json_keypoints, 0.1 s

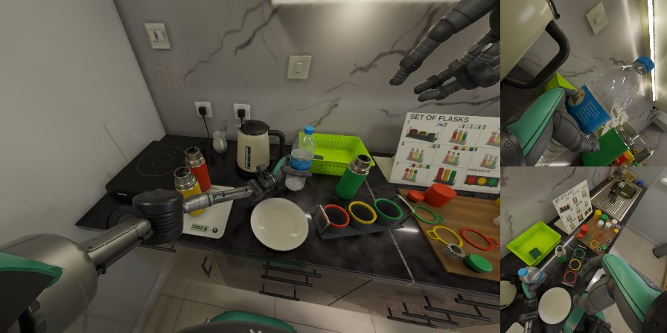R 396 -177 480, 23 39 -89, 22 -91 -34, 38, tips 15 20 124, 24 73 125, 6 73 125, -10 40 66, -21 39 59. L 609 -115 125, 9 -99 7, -98 -10 -14, 82, tips 15 1 124, 21 -101 125, 4 -91 125, -13 -91 121, -28 -96 107. Base. Head 10 40. Camera 99 14 553, 73 13 -67, 17 -99 -1
{"right": {"points": [368.2, -223.8, 586.8, 389.5, -150.6, 489.6, 402.1, -204.1, 469.7], "thumb": [14.7, 19.9, 124.4], "index": [23.7, 73.2, 125.0], "middle": [6.0, 73.3, 125.4], "ring": [-9.6, 39.9, 65.6], "little": [-21.1, 39.1, 59.4]}, "left": {"points": [598.2, 4.0, 116.6, 559.2, -120.3, 118.4, 659.4, -109.9, 132.6], "thumb": [15.1, 1.0, 124.3], "index": [20.9, -100.6, 124.7], "middle": [3.8, -90.9, 125.2], "ring": [-12.8, -90.8, 121.3], "little": [-28.4, -95.5, 106.7]}, "base": [0.0, 0.0, 0.000], "head": [0.169, 0.700]}

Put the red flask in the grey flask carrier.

{"right": {"points": [368.0, -223.8, 586.8, 389.2, -150.4, 489.7, 401.9, -204.2, 469.7], "thumb": [14.8, 19.9, 124.5], "index": [24.0, 72.9, 124.9], "ring": [-9.7, 40.1, 64.8], "little": [-20.9, 39.0, 59.4]}, "left": {"points": [598.2, 3.8, 117.0, 552.1, -121.3, 117.9, 666.3, -109.5, 134.4], "thumb": [15.2, 12.7, 122.7], "index": [21.5, -106.5, 123.5], "middle": [3.8, -106.4, 125.3], "ring": [-12.8, -106.2, 121.3], "little": [-28.6, -104.7, 102.4]}, "base": [0.0, 0.1, 0.000]}
